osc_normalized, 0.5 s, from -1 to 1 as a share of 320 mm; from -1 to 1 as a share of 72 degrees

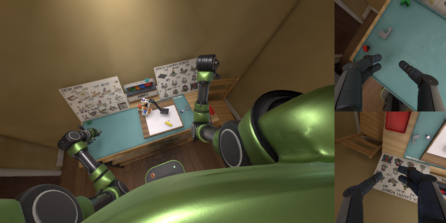R 558 -452 364, 34 -19 -92, -24 93 -28, 34, tips 0 -26 145, 12 25 147, -12 25 146. L 479 386 122, 21 30 -93, 51 -85 -16, 38, tips 0 28 146, 12 -27 147, -12 -27 147. Base. Camera 96 -22 890, 47 -16 -87, -33 -94 0

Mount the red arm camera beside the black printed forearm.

[0.000, 0.002, 0.001, 0.000, 0.000, 0.000, 0.47, 0.000, 0.000, 0.000, 0.000, 0.000, 0.000, 0.000, 0.000, 0.000, -0.056, 0.232, -0.143, -0.029, 0.035, 0.143, 0.39, 0.000, 0.000, 0.000, 0.000, 0.000, 0.000, 0.000, 0.000, 0.000, 0.000, 0.000, 0.000]
